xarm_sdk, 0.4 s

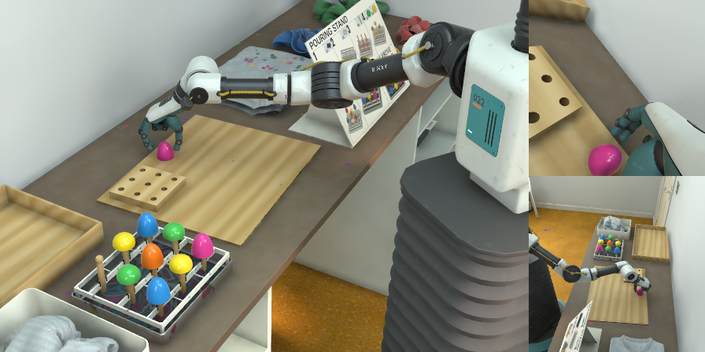R 454 -703 43, 0 0 -100, 85 -53 0, 52, tips 15 13 124, 24 80 126, 7 81 125, -10 40 66, -22 39 59. Base. Camera 921 855 1025, -36 -75 -56, -90 43 0
arm.set_servo_cartesian([453.9, -703.2, 43.3, 179.9, 0.0, 58.1])
arm.set_gripper_position(462)
arm.move_thumb(15.1, 13.3, 124.3)
arm.move_index(23.9, 80.2, 125.6)
arm.move_middle(6.7, 80.5, 125.2)
arm.move_ring(-9.8, 40.4, 65.8)
arm.move_little(-21.6, 39.4, 59.2)
base.move(0.0, 0.0, 0.0)

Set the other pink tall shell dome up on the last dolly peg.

arm.set_servo_cartesian([453.7, -703.3, 22.3, 180.0, 0.0, 57.6])
arm.move_thumb(15.2, 13.3, 124.3)
arm.move_index(23.9, 80.8, 125.5)
arm.move_middle(6.7, 80.8, 125.2)
arm.move_ring(-9.8, 40.5, 65.7)
arm.move_little(-21.2, 39.2, 59.2)
